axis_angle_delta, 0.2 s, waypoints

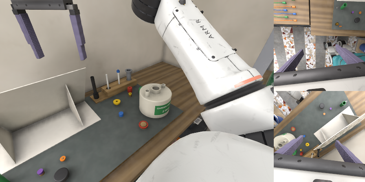R 552 -234 362, 0 1 -100, 83 55 0, 128. L 328 294 371, 0 0 -100, 0 -100 0, 128. Base. Head -51 35. Camera 125 -69 503, 51 -64 -57, -78 -62 0

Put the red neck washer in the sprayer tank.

right position: 0.6 -2.3 -0.2; rotation: -0.03 -0.02 1.00 15.0
left position: 0.0 0.0 0.0
base: 0.0 0.0 0.0
